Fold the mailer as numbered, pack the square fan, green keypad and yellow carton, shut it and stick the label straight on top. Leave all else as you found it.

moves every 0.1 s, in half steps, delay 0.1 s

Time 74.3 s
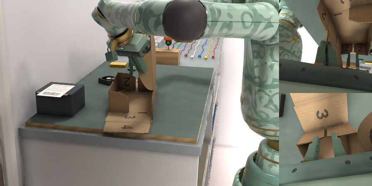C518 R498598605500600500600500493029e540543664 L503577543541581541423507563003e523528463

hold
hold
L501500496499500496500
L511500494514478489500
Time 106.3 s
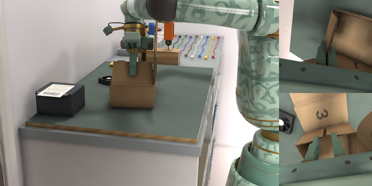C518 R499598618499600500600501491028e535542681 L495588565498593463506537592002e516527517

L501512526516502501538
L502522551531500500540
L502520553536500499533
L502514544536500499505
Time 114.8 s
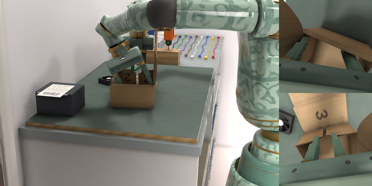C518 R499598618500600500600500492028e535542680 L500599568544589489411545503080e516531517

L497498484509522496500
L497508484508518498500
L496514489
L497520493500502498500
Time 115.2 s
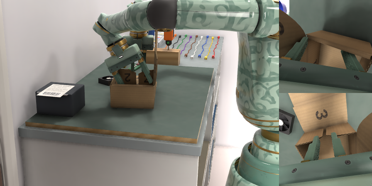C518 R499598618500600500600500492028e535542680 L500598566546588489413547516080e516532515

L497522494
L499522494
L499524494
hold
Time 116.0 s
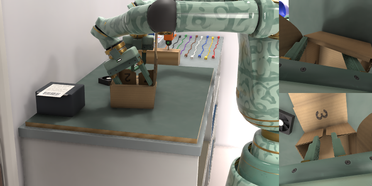C518 R499598618500600500600500491028e535542680 L499599565548587489415550517082e516534517

L499512494
L499506494499498506500
L498504492497496507500
L498504492495496507500
L496506491495496505500
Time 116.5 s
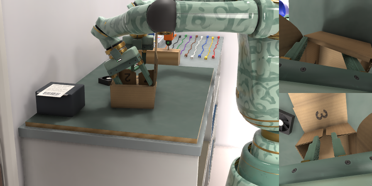C518 R499598618500600500600500492028e535542681 L500599565548587489414549516081e516534516

L494510491
L494516491
L494522491495496505500
L494528491
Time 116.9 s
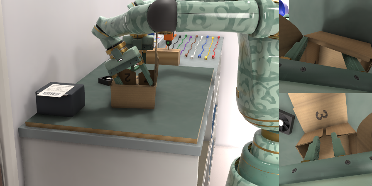C518 R499598618500600500600500491028e535542680 L500599565548587490414549515081e516534515

L494532491
hold
hold
hold
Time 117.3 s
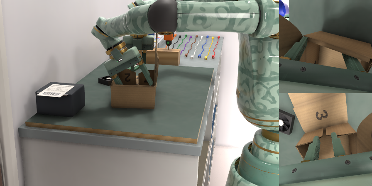C518 R499598618499600500600501491028e535542680 L500599565548587489414550515082e516534516

L495518493497498507500
R500528502501500496500 L495504495499500506500
R502526502500500488500 L495498495499502506500
R506526501501500482500 L495492495
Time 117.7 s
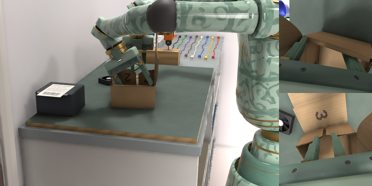C518 R499598618501600499600499491028e535542680 L500599565548587489415550516081e516534516

hold
R506524501501500494500 L495498495
hold
hold
L495504495
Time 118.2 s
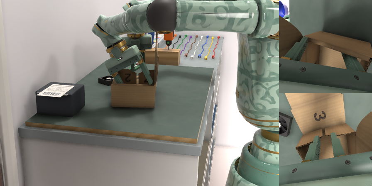C518 R499598618507600500599493491026e534541679 L500598565547588489414548517080e516533515

L495510495496498503500
L495514495
R504524501 L495516495
L495522495
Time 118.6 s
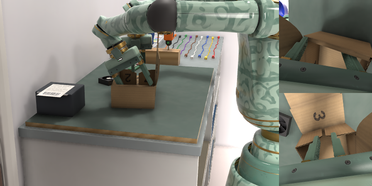C518 R500598618507600499599492491027e534541679 L500599565547588489414548516080e516534515

L497524494
hold
hold
hold
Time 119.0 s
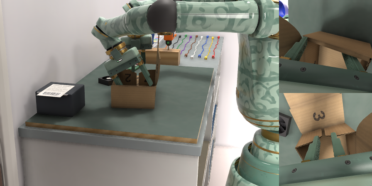C518 R500598618508600499599492491027e534541679 L500600565548587489414549516082e516534516

L497520494
hold
hold
R494498501 L484494501501496528494e504472471
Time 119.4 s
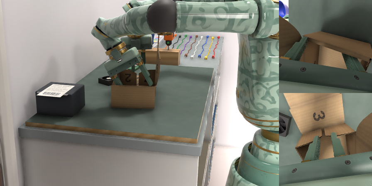C518 R500598618508600499599492491027e534541679 L500600565548587489414549516082e516534516

R485476507500494498540 L473468505504494552486
R477468531499464504540 L470458504509490566500
R476470556500434508532 L478466502513488565500
R481482569500418508500 L489482494513486544500
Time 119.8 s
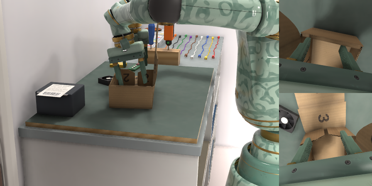C518 R496593624506600501598494517070e536540682 L494593566509599496401510511068e519524503

R485498570498416509500 L493500487508486521500
R498520564496416509500e537552546 L496516489503492507500
R511538557495416507500 L499522496
R520548551495416505500 L502520500
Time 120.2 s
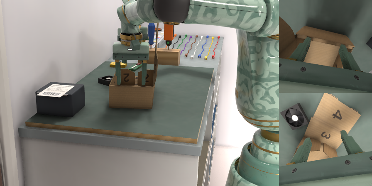C518 R495596638500600499568501573070e544550692 L493595564500600500400500505068e520525498

R523550546493416505500 L500518498
R525554544493416503500
R524552540492420502500 L502518498
R515532524496450501500
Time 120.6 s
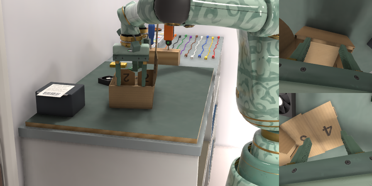C518 R500606647499600493520507598070e552558698 L493595564500600500400500505068e520525498

R503512507498482500500
hold
hold
hold
hold
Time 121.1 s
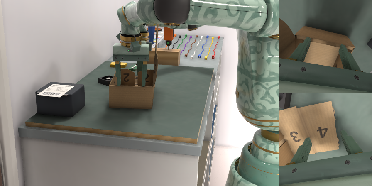C518 R501608649500600491506509599070e556561700 L493595564500600500400500505068e520525498

hold
R498502498
hold
R500500498
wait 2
R494514499
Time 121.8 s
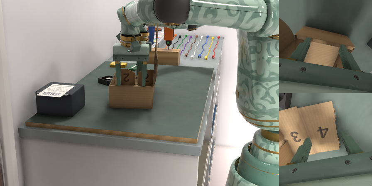C518 R501608649500600491506509599070e556561699 L493595564500600500400500505068e520525498

R487528498
R489530498
R495524497
R498512490
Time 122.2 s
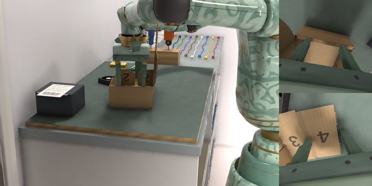C518 R499613648500600491506509599070e556564698 L493595564500600500400500505068e520525498

R499506482
R499496482498500500500
R500484488496500501500
R498462492484500503500
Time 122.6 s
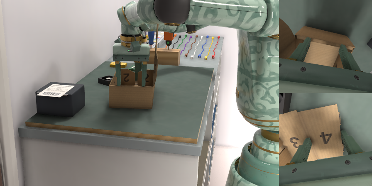C518 R499613647500600493506507600071e554564697 L493595564500600500400500505068e520525498

R500448488470500502500
R499442484456500502500
R499438482445500502500
R499440484443500503500
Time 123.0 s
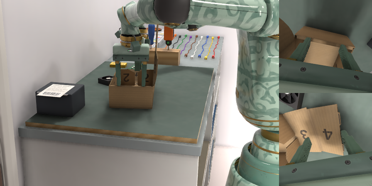C518 R499604645498597474506526596071e558562701 L493595564500600500400500505068e520525498

R499450484444500505500
R499474486448500504500
R499500486454500503500
R498520480464500501500
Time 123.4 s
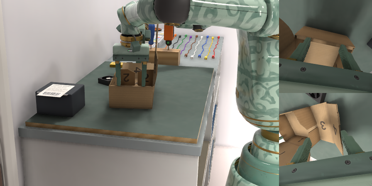C518 R499594643496576436505564576070e567566705 L493595564500600500400500505068e520525498

R499528474472500501500
R499530464482498499500
R497524454491498498500
R495488464504500499500
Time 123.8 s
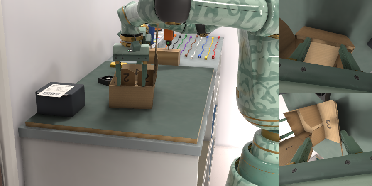C518 R499597641495566425504575566070e569570704 L493595564499600500400499505068e520525498

R497466476513502502500
R499476486510502500500
R499492494504500499500
hold
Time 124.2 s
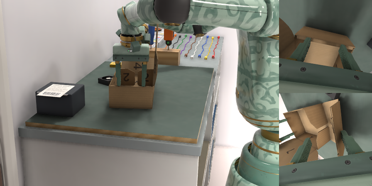C518 R498593635495571430504570571070e565568703 L493595564500600500400500505068e520525498

hold
hold
R501526514536500497476
R501546528568500495460
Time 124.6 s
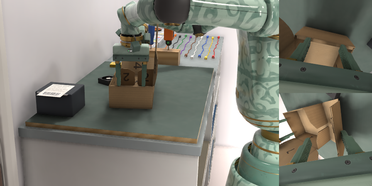C518 R498593635495571430504570571070e565568703 L493595564500600500400500505068e520525498

R498524519557500497460
R498500502526500499462
R499494496510500500500
hold
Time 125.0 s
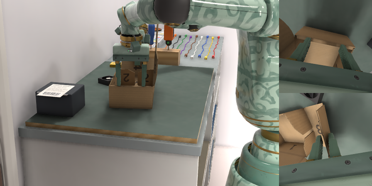C518 R499599639497592460506540591007e558562701 L493595564500600500400500505068e520525498

hold
R499500484498500498500
R499488472510500498500
R498474460526500497500
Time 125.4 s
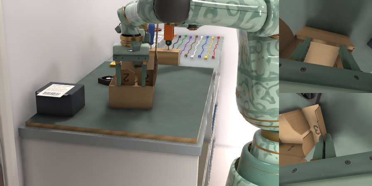C518 R499597639497594465506535594003e555560699 L493595564499600500400500505068e520525498

R498470445538498497500
R496472438542498496500
R495478434542500498500
R496488436540500498500
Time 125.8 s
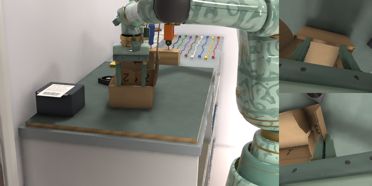C518 R498591632500600494506506600003e542549690 L493595564499600500400499505068e520525498

R496498440536500499500
R497504443532500498500
R497510452526498499500
R499514462518498501500
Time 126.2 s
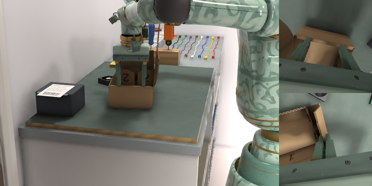C518 R497586620503595531506469595004e528532665 L493595564499600500400499505068e520525498

R499516476508500500500
hold
R499518496
hold
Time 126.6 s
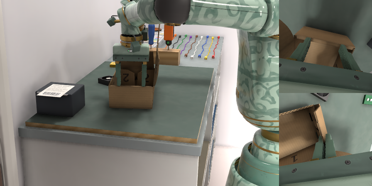C518 R497586616503592540506460592003e527530659 L493595564499600500400499505068e520525498

R498520492492498502537
R496528470478498502500
R492530451464500503535
R494520448460500502500
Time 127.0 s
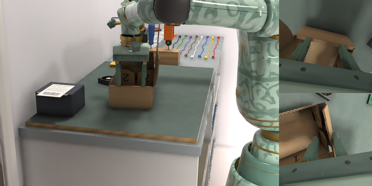C518 R497590612502595531506469595052e527537660 L493595564500600500400500505068e520525498

R496516458462500503495
R496516468468500502500e512558520
R497520472474500501490e511554512
R499530474487500496500 L500524498
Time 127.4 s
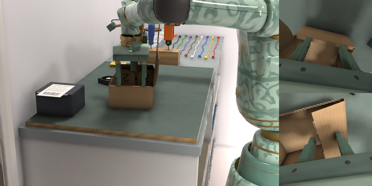C518 R496592604500600508506492599048e529545663 L493595564500600500400500505068e520525498

R502536477498500492482 L500530498
R503538495508500488500 L502532498
R503542516513500485479
R503542528515500483500
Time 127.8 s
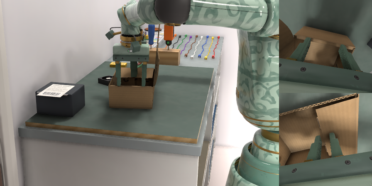C518 R496598601505600506506494600020e529551660 L493595564499600500400499505068e520526498

R504538530515500485500
R503534528516500487500
R503532526514500489500
R502528522509500494500
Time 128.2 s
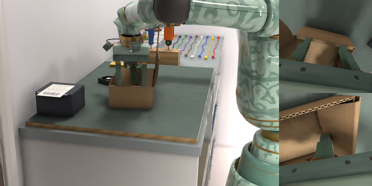C518 R497607607517597518504481598000e528552657 L493595564500600500400500505068e520525498

R500520522
R499508525
R500504531
R499502537
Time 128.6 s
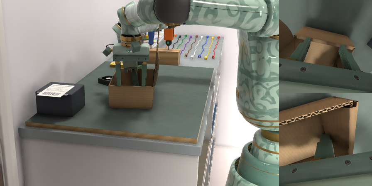C518 R498610610518596520504479598000e529553658 L493595564500600500400500505068e520526498

R499500537
R497500527
R495498515
R495500515
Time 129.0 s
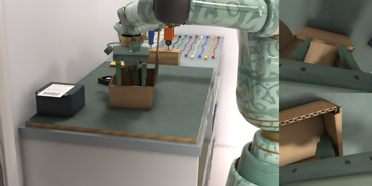C518 R499610614518596520504479598000e530553663 L493595564500600500400500506067e520526498

R495506515
R495516515
R495524515
R495526515
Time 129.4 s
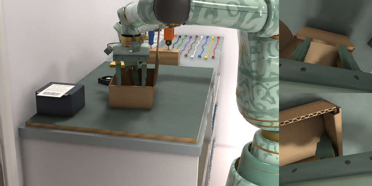C518 R499610614518596519504480598000e530554662 L493595564499600501400499506067e520526498

hold
hold
hold
R495498495498500502500
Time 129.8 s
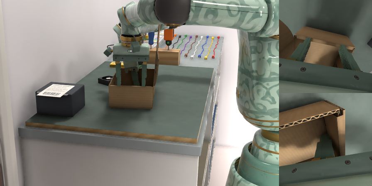C518 R498611614518596520504479598000e530555662 L493595564500600501400499506067e520526498

R494476479493502505500 L500526498
R493446477485502509500 L499502496
R496428489484500511500 L498474490
R498422500482500514500 L491452463
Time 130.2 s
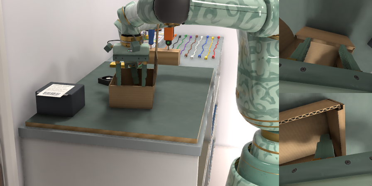C518 R498606611515598514506485599000e530552664 L493595564500600500400500506068e520525498

R501424504482500512500 L487446431502498502472
R493444516489500506500 L486452415513494502500
R483468526496506501540 L494460416525490503500
R480488532499536494540 L524474426530488506500
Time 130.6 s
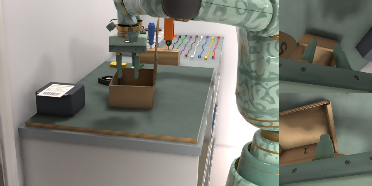C518 R496591613507600503506497600000e531545672 L491584551499600504400499503040e526521486

R481496536496570491540 L557488438532486506500
R481500536494586491540e511494524 L581502454532486506500
R477502539494588491535 L583510468528488507500
R476502535493586493500 L554508485517492505500
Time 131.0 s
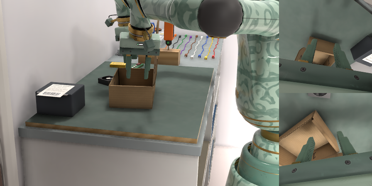C518 R491589621512599494555498583075e534542678 L503581537491595530401493491040e550529458

R476502535491586494500
R473502538491586496500 L502502502
R472502536489584498500
R472500536490586500500
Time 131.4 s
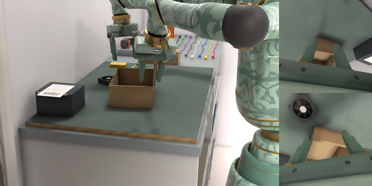C518 R485589629508598481594499533075e538541686 L507582536489593534401493488040e553530456

R472502536490586502500
R474512534488586502500
R477522529489586504500
R483534518491584506500
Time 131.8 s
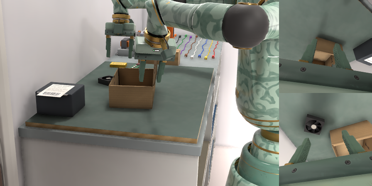C518 R480590636494596473597500476075e543542692 L508582535489593534401493489040e553530456

R491538508493580507500
R496526503495550505500
R500508500
R500500500500502500500
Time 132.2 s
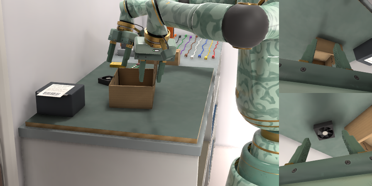C518 R477597638475594476570500429075e547545697 L508582535489593534401493489040e553530456

hold
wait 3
L502500500
R502498502
L502500500
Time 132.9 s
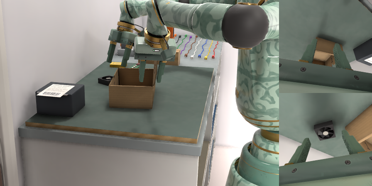C518 R477597638475594476570500429075e547545697 L508582535489593534401493489040e553530456

hold
R502500500
hold
Re498486502
Re496466501
Re496454501
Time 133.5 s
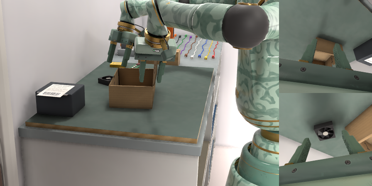C518 R478597638475594476570500429075e547543697 L508582535489593534401493489040e553530456

Re495450497
Re495450495
Re494448491
Re496452491
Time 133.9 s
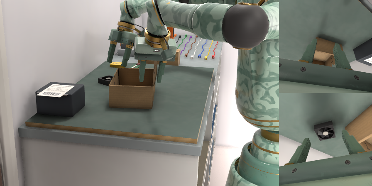C518 R478597638475594476570500429075e546530696 L508582535489593534401493489040e553530456

Re496456489
hold
R500498500
hold
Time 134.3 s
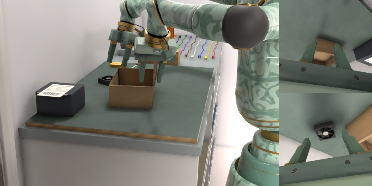C518 R478597638475594476570500429075e546524695 L508582535489593534401493489040e553530456

hold
R497520494500498500500
R490540492500496500500
R486548490500496500500
